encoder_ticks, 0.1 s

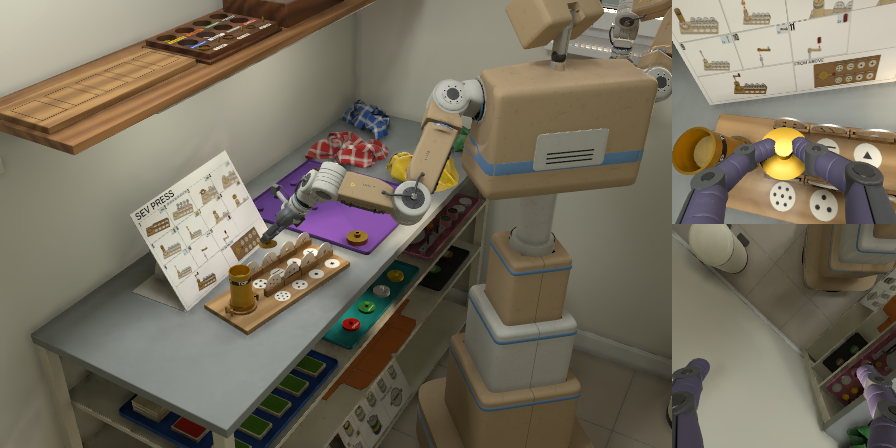R joints -31 143 20 110 -52 33 56, 360 -389 328, 0 0 -100, 0 100 0, 126, tips 0 -74 146, 0 74 147. L joints -48 24 89 97 -68 -31 149, 24 755 172, 33 52 -79, 74 -66 -12, 11, tips 0 14 146, 0 -14 146. Torso joints 666. Base. Camera -1690 902 1285, 83 -16 -53, -19 -98 0
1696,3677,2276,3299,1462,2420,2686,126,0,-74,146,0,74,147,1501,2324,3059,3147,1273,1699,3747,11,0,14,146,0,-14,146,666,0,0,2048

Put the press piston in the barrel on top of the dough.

1696,3677,2276,3300,1462,2419,2687,126,0,-74,146,0,74,147,1482,2379,3124,2994,1281,1714,3720,0,0,6,143,0,-1,141,667,0,0,2048
